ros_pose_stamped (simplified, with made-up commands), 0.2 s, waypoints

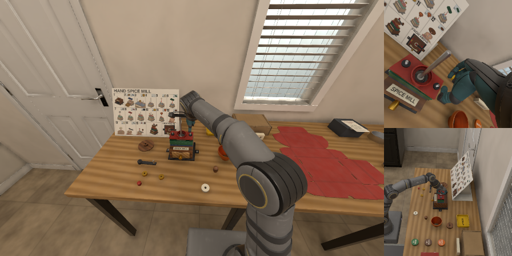R 517 202 168, -7 3 -100, 99 -8 -8, 14, tips 14 21 90, 14 58 92, 6 37 63. Base. Camera 25 165 571, 78 5 -63, 6 -100 0
pose: {position: {x: 0.5166, y: 0.2019, z: 0.1680}, orientation: {x: -0.734, y: -0.678, z: 0.018, w: 0.035}}
gripper: {position: 0.0142}
thumb: {thumb_x: 0.0139, thumb_y: 0.0205, thumb_z: 0.0903}
index: {index_x: 0.0141, index_y: 0.0578, index_z: 0.0917}
middle: {middle_x: 0.0055, middle_y: 0.0369, middle_z: 0.0625}
base: {forward: 0.0000, left: 0.0000, turn_left: 0.000}

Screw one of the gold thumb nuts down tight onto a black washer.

pose: {position: {x: 0.5168, y: 0.2018, z: 0.1684}, orientation: {x: -0.731, y: -0.681, z: 0.020, w: 0.033}}
gripper: {position: 0.0200}
thumb: {thumb_x: 0.0139, thumb_y: 0.0146, thumb_z: 0.0973}
index: {index_x: 0.0126, index_y: 0.0658, index_z: 0.0997}
middle: {middle_x: 0.0055, middle_y: 0.0369, middle_z: 0.0609}
base: {forward: -0.0002, left: -0.0004, turn_left: 0.001}
